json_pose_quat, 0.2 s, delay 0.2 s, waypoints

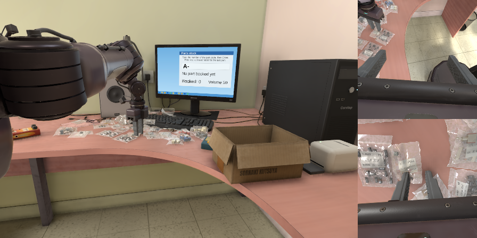R 658 -290 13, 0 0 -100, 88 -47 0, 28. L 512 40 278, -20 -79 -58, -98 21 6, 110. Camera -236 -384 321, 96 -10 -26, -10 -99 1
{"right": {"position": [0.658, -0.290, 0.013], "rotation": [0.000, -0.858, -0.513, -0.001], "gripper": 0.028}, "left": {"position": [0.512, 0.040, 0.278], "rotation": [0.370, 0.570, -0.682, 0.269], "gripper": 0.110}}

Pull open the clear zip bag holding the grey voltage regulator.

{"right": {"position": [0.658, -0.291, 0.001], "rotation": [-0.002, -0.856, -0.518, 0.001]}, "left": {"position": [0.514, 0.040, 0.277], "rotation": [0.370, 0.571, -0.682, 0.268]}}
